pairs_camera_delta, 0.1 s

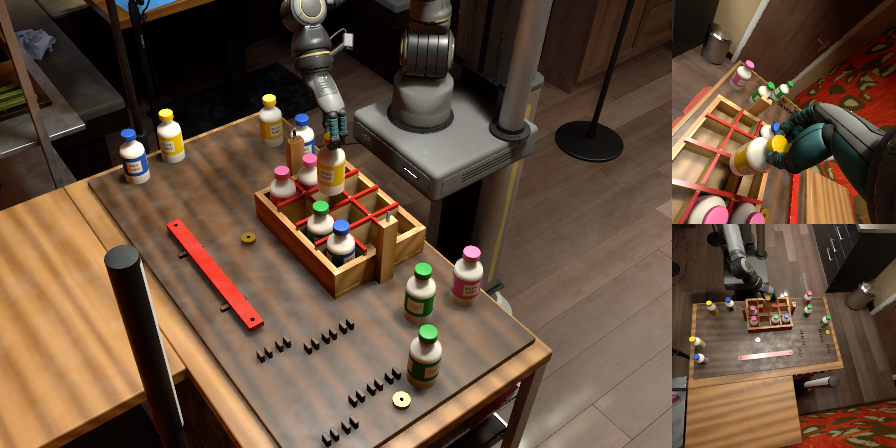R -7 -149 1238, 0 74 68, 34 64 -69, 21, tips 13 22 104, 20 55 105, 4 55 105. Base. Camera 977, 0 -73 -68

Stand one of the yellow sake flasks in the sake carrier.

position x=-6 y=+4 z=+32 rotation rx=+0.3 ry=-0.6 rz=-0.5 grip=-15 thumb thumb_x=+0 thumb_y=+27 thumb_z=-11 index index_x=-2 index_y=-14 index_z=-4 middle middle_x=+0 middle_y=-14 middle_z=-6 | base forward=+0 left=+0 turn_left=+0.0
